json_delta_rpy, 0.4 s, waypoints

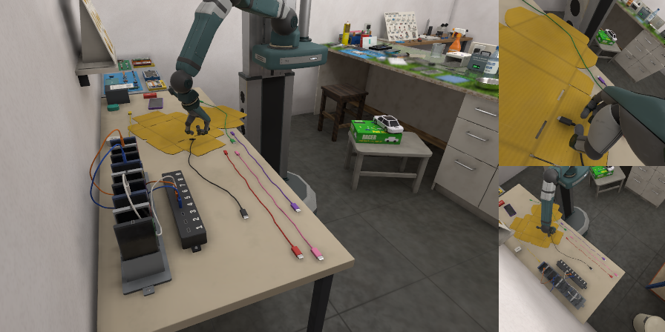R 254 -470 33, -4 -33 -94, -18 93 -31, 6, tips 18 32 107, 18 62 107, 6 44 74. Base. Camera 1353 -689 556, -79 32 -51, 38 93 0

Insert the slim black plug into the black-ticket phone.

{"arm": {"position": {"x": -2.1, "y": -5.3, "z": -18.5}, "rotation": {"roll": -2.8, "pitch": -1.8, "yaw": 1.6}, "thumb": {"thumb_x": -0.1, "thumb_y": -0.6, "thumb_z": 0.0}, "index": {"index_x": 0.0, "index_y": -0.3, "index_z": 0.0}, "middle": {"middle_x": -0.4, "middle_y": 0.3, "middle_z": 0.2}}, "base": {"forward": -0.1, "left": 0.0, "turn_left": 0.0}}
